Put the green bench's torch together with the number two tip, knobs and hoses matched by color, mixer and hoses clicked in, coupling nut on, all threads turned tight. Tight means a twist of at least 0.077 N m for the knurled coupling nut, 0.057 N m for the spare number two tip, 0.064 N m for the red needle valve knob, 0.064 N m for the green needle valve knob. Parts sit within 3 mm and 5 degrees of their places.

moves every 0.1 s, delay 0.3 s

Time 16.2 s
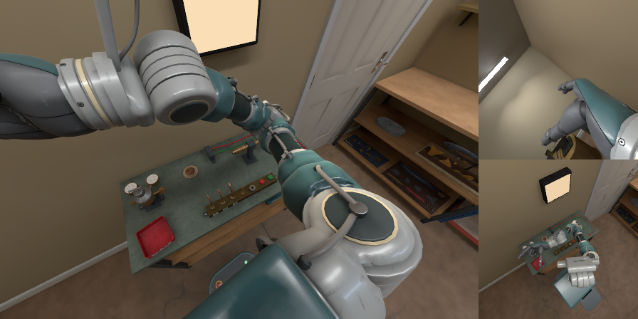C556 R440514255462493408408489539096t515488623i524605624m506606625r490540566l479539560e519579335 E465555

B507543509
B506539508
B505534507
B504529506
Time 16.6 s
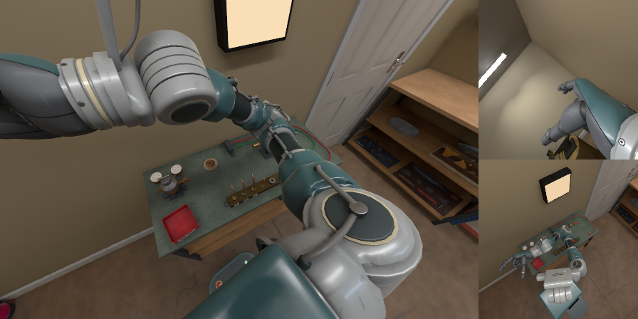C556 R440514255462493408408489539096t515488623i524605624m506606625r490540566l479539560e520579335 E465555

B504524505
B503519504
B502513502
B501508501
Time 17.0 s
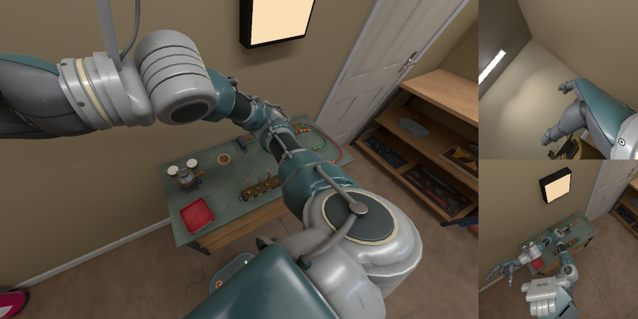C556 R440514255462493408408489539096t515488623i524605624m506606625r490540566l479539560e520579335 E465555

hold
hold
hold
hold
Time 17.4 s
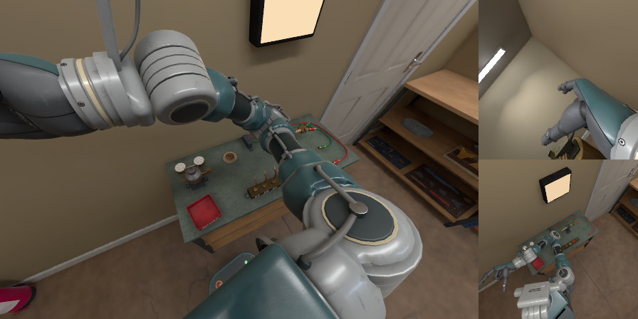C556 R440514255462493408408489539096t515488623i524605624m506606625r490540566l479539560e520579335 E465555

hold
hold
hold
hold
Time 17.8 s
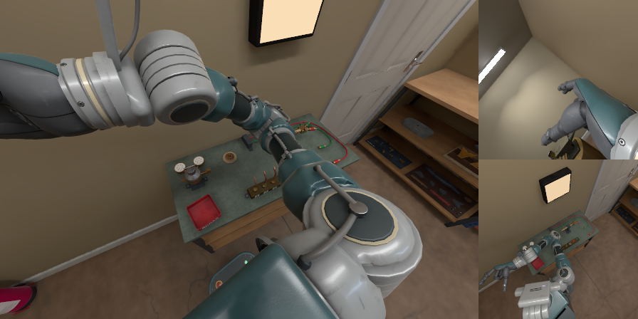C556 R440514255462493408408489539096t515488623i524605624m506606625r490540566l479539560e519579334 E465555

hold
hold
R499501501
R500504505500502500500e508507499
R501506510501503500500e511512498
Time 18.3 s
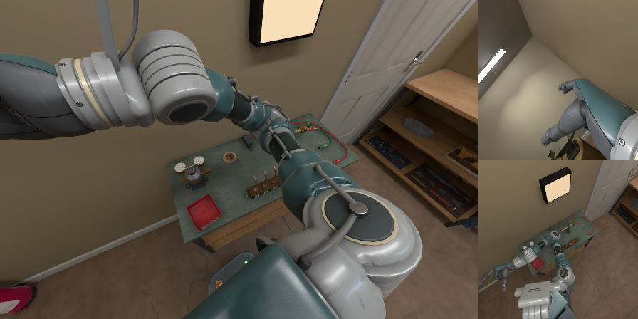C556 R440514255462493408408489539096t515488623i524605624m506606625r490540566l479539560e519579334 E465555

R502508515501503501500e515516496
R502511519501504501500e519519494
R503515522502505500500e523521493
R505518525503506500500e527522491
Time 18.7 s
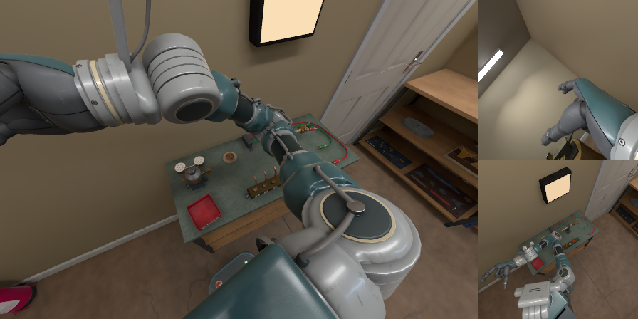C556 R440515258460493409409489541096t515488623i524605624m506606625r490540566l479539560e521581334 E465555

R506521528503507499500e531523489
R508525529504507499500e534523486
R510529529505507499500e537523483
R512532528506508498500e540521481
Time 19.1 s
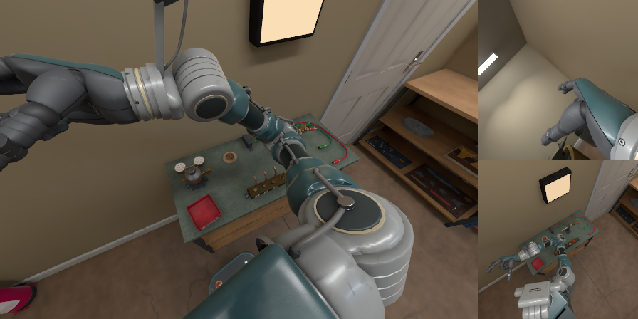C556 R442523270452496412413487548096t515488623i524605624m506606625r490540566l479539560e530590331 E465555

R515535526508507496500e542517479
R517537524509506495500e544513477
R519539522509506495500e545510475
R521540519510505494500e546505475
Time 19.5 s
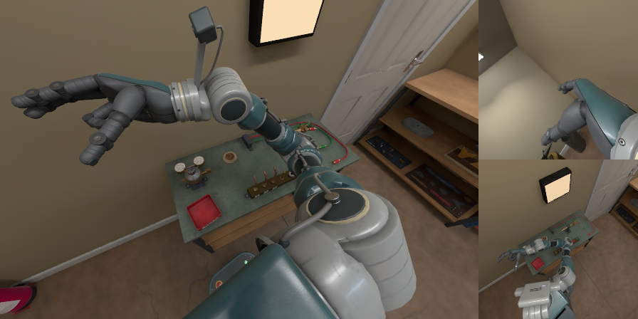C556 R446536284443504418419485556096t515488623i524605624m506606625r490540566l479539560e546599324 E465555

R522539515511503494500
R523537510511502494500
R522535505508500494500e537495475
R519531499503497496500e532496475
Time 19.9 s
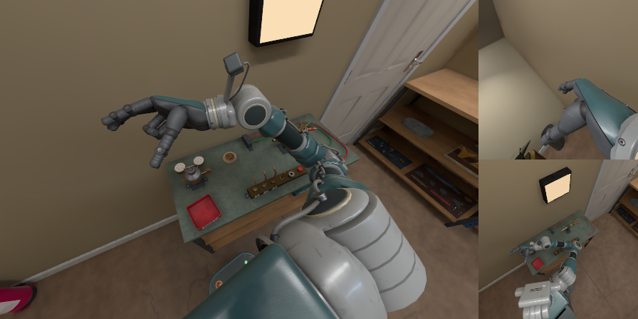C556 R455554294437520424422483560096t515488623i524605624m506606625r490540566l479539560e564604314 E465555

R516526495497496499500e525500474
R515522493494496501500e522502473
R515519493494497502500e520501473
R514516494494498502500e518499475
